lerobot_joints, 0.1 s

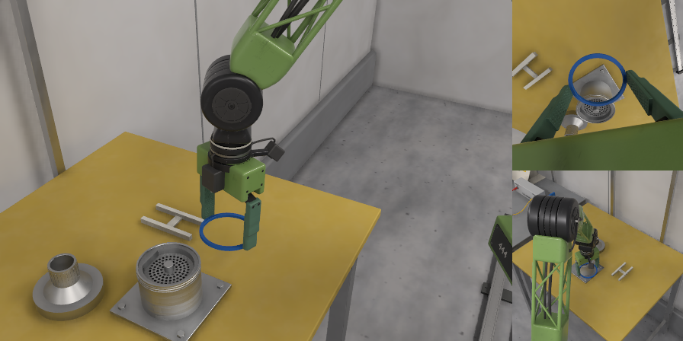R joints -2 27 118 3 32 -43, 725 31 125, 5 3 -100, -68 74 -1, 95. Torso joints 605. Camera 694 715 692, -2 -83 -55, -100 2 1
{"j1.pos": -2.1, "j2.pos": 27.1, "j3.pos": 118.3, "j4.pos": 3.4, "j5.pos": 31.8, "j6.pos": -43.4, "grip.pos": 91, "t1.pos": 605.0}

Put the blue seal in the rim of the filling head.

{"j1.pos": -3.4, "j2.pos": 28.3, "j3.pos": 113.4, "j4.pos": 1.9, "j5.pos": 36.5, "j6.pos": -49.4, "grip.pos": 86, "t1.pos": 604.9}
